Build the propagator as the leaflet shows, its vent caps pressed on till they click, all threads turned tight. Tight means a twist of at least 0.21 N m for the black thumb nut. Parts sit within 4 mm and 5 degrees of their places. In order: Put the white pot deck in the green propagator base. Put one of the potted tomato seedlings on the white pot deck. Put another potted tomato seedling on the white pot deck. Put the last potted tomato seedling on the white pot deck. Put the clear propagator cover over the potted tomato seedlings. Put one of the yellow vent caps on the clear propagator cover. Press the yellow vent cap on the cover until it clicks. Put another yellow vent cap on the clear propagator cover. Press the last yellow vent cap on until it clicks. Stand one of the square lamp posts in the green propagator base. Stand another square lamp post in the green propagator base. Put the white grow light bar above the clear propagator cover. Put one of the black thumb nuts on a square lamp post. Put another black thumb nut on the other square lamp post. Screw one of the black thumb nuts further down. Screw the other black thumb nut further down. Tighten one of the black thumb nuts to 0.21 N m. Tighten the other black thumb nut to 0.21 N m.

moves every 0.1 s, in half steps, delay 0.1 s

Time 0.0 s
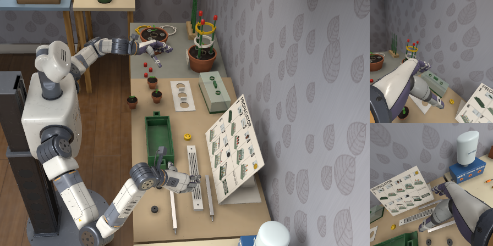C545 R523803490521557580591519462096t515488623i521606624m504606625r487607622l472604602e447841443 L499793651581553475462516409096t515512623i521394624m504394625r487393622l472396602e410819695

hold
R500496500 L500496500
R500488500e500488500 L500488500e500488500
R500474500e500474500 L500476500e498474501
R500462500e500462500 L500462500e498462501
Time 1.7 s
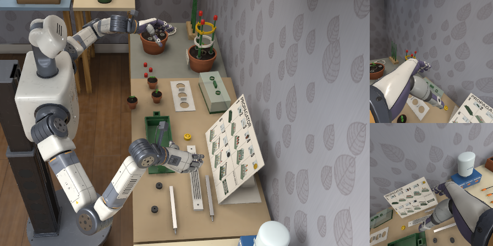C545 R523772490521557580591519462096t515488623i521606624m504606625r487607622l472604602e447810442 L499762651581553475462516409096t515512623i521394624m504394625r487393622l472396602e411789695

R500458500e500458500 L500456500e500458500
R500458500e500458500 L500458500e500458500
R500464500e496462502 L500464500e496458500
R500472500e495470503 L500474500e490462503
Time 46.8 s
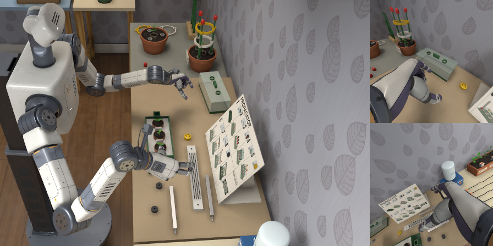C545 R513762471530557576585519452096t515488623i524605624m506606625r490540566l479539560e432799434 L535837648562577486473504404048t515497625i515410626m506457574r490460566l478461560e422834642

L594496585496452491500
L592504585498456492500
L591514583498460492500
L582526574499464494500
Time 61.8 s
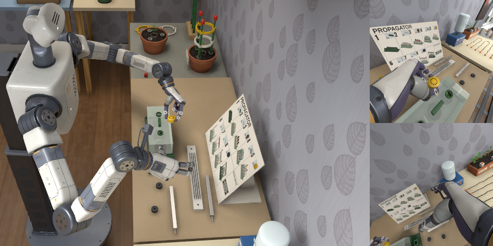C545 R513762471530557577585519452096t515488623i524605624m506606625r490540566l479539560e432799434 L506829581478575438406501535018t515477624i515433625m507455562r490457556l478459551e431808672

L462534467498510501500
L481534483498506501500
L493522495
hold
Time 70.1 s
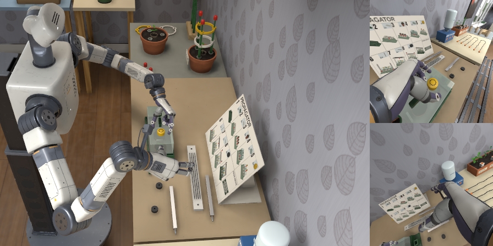C545 R513762471530557577585519452096t515488623i524605624m506606625r490540566l479539560e432799434 L499836574475574437408503540043t515493625i515413625m506456574r490459565l478460558e428812670

L500498500
L502488504l501501501
L508468507500498500500
L524456517501492502500
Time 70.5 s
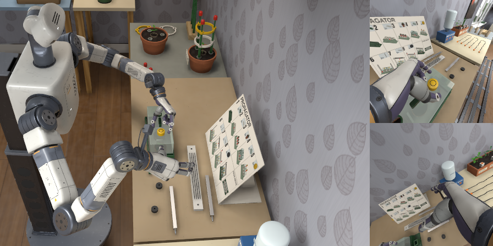C545 R513762471530557577585519452096t515488623i524605624m506606625r490540566l479539560e432799434 L500833575475574437408503540043t515493625i515413625m506456574r490459566l479461560e429811671

L551460537501482502500
L578476556500472500500
L592500567500464500500
L596520571501458502500
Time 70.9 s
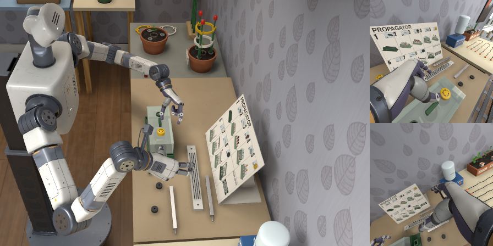C545 R513762471530557576585519452096t515488623i524605624m506606625r490540566l479539560e432799434 L514828585486574434403502522043t515493625i515413625m506456574r490459566l479461560e431808672

L596532571501454502500
L596536569500452500500
L596540569500450500500
L596542569503450501500
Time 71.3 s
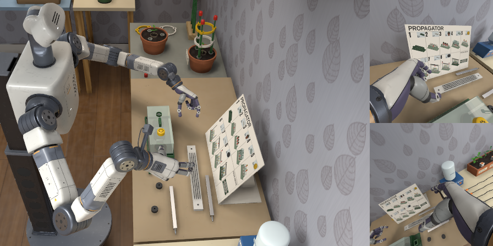C545 R513762471530557576585519452096t515488623i524605624m506606625r490540566l479539560e432799434 L535835600508574433401501489043t515493625i515413625m506456574r490459566l479461560e433811668

L595542568503450501500
L594548566500450500500
L590558563500450500500
L583568558503452501500
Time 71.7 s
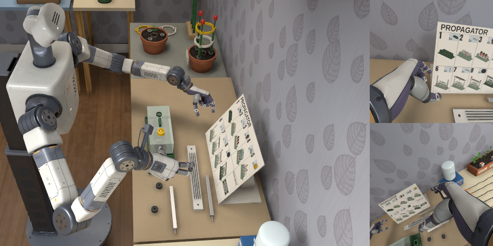C545 R513762471530557576585519452096t515488623i524605624m506606625r490540566l479539560e432799434 L555845615530574439411500455043t515493625i515413625m506456574r490459566l479461560e439816658

L575578550503454501500
L566584544502458499500
L549582532502466499500
L535570521502476499500
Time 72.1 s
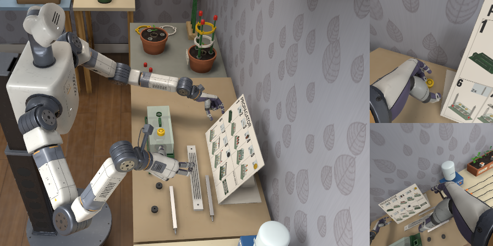C545 R514762471530557576585519452096t515488623i524605624m506606625r490540566l479539560e432799434 L569861625545574451427499432043t515493625i515413625m506456574r490459566l479461560e447820643

L524556513501482502500
L515536508500488500500
L505518502502494499500
hold
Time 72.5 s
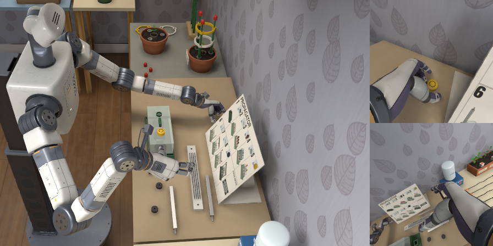C545 R514762471530557576585519452096t515488623i524605624m506606625r490540566l479539560e432799434 L573870627549575455433499426043t515493625i515413625m506456574r490459566l479461560e451820636

hold
L499512503t500499499i500504500
L499524503t500490499i500513500
L501524502t500489500i500513500
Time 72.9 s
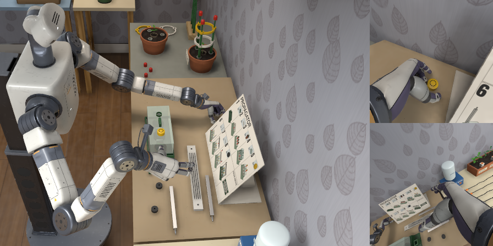C545 R513762471530557576585519452096t515488623i524605624m506606625r490540566l479539560e432799434 L573872628549575456433500426038t515490624i515418625m506456574r490459566l479461560e451820635

L500514500t500489500i500512500
L500506500t500491500i500511500
Lt500491500i500505500
Lt500492500i500505500
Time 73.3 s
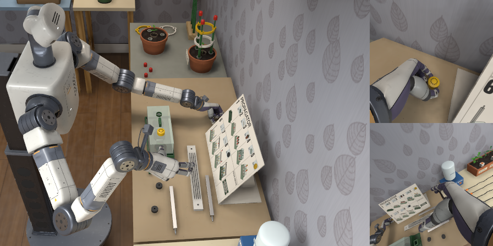C545 R513762471530557577585519452096t515488623i524605624m506606625r490540566l479539560e432799434 L573874628549575456433500426020t515478624i515431626m506456574r490459566l479461560e451820634

Lt500499500i501505499m500500499r500500499l500500499
Lt501494498i502512497m500500497r500500497l500500497
Lt501489497i502517495
Lt501487497i502514496m500500497r500500497l501500497
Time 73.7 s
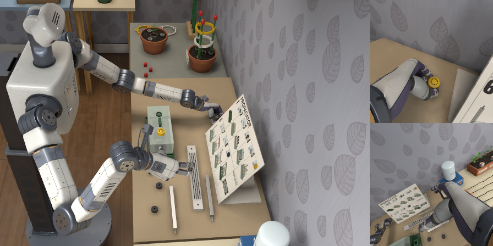C545 R514762471530557577585519452096t515488623i524605624m506606625r490540566l479539560e432799434 L573874628549575456433500426019t515478624i515434625m507456572r491459564l479461558e452820634

L500498500t501483496i502515496m500500497r499500497l501499497
L499492498m500500497
L492476497m500500497r500500497l500500498e488504521
L482458495500502500500t502485497m500500497r500499497l500500498e474508535
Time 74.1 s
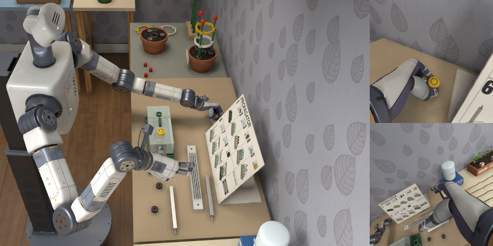C545 R514762471530557577585519452096t515488623i524605624m506606625r490540566l479539560e432799434 L572872627550575456433500426018t515477624i515433625m507456568r490460561l479460555e450820636

L455446489500508500500e451518550
L426440480498516501500m500500497r500499497l500499498e428522563
L406436474498522501500e418514575
L400436473500526500500m500500497r500499498e422502578
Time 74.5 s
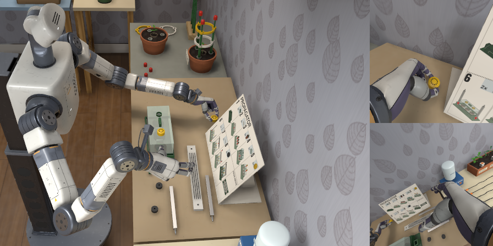C545 R513762471530557577585519452096t515488623i524605624m506606625r490540566l479539560e432799434 L559859624545575451427500432018t515478624i515434625m507456565r490459557l479460552e437824648

L395436471500528500500m500499498l500499499e425490580
L397436470498530501500e432478579
L398436472498530501500e440466578
L398438472500530500500
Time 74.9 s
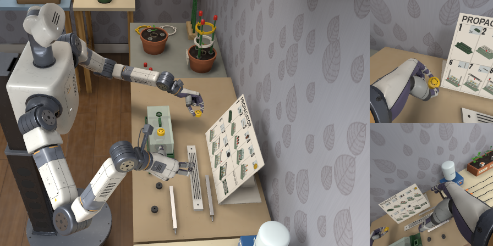C545 R514762471530557577585519452096t515488623i524605624m506606625r490540566l479539560e432799434 L537846617535575443415500448018t515478624i515434625m507455563r490458556l478459551e423820664

L397438470500530500500
L397440470498530501500
L395452471498528501500
L397466470498526501500
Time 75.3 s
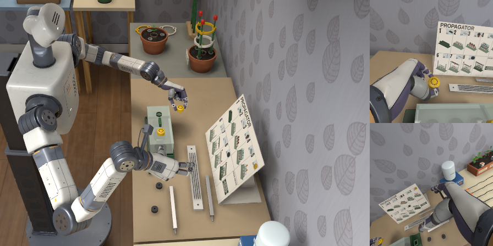C545 R513762471530557577585519452096t515488623i524605624m506606625r490540566l479539560e432799434 L514834610523575438406500466018t515478624i515434625m507455563r490458556l478459551e411811677

L406486472500522500500
L421502478500516500500
L443516483498512501500e467474520
L463518489498508501500
